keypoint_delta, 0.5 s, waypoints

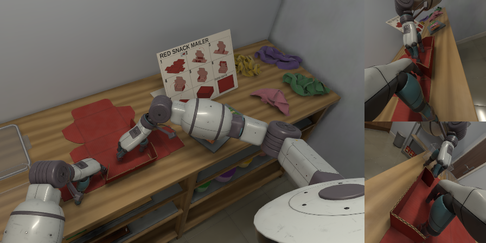R -107 1011 708, -10 98 15, -84 0 -54, 49, tips 21 11 153, 22 105 155, 8 55 93. L -233 1008 555, 0 100 1, -49 1 -87, 85, tips 21 14 152, 21 -130 152, 8 -54 93. Base. Camera 1034, 7 75 66, 100 -10 0

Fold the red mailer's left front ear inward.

R499519501507499502499500496t503500500i501506500m500500500 L533503499491500511509500488t500501500i501502500m500500500 B500500500
